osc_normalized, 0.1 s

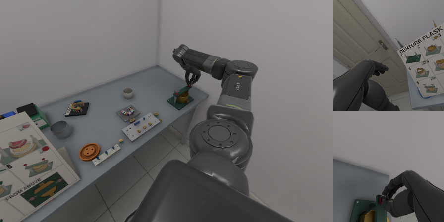R 270 -772 881, 0 -3 -100, -61 -79 2, 10, tips 14 33 125, 24 56 126, 7 59 125, -10 42 58, -21 41 53. L 396 361 1065, 34 0 -94, -94 0 -34, 96, tips 15 12 123, 21 -106 124, 4 -106 125, -13 -107 122, -28 -104 102. Base. Head -60 43. Camera 82 -73 1318, 30 -63 -72, -86 -50 9

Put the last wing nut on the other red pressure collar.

[-0.004, 0.002, -0.004, 0.000, 0.000, 0.000, 1.00, 0.000, 0.000, 0.000, 0.000, 0.000, 0.000, 0.000, 0.000, 0.000, 0.000, 0.000, 0.000, 0.000, 0.000, 0.000, 0.000, 0.000, 0.000, 0.000, 0.000, 0.000, -1.00, 0.000, 0.000, 0.000, 0.000, 0.000, 0.000, 0.000, 0.000, 0.000, 0.000, 0.000, 0.000, 0.000, 0.000, 0.000, 0.000, 0.000, 0.000, 0.000, 0.000]
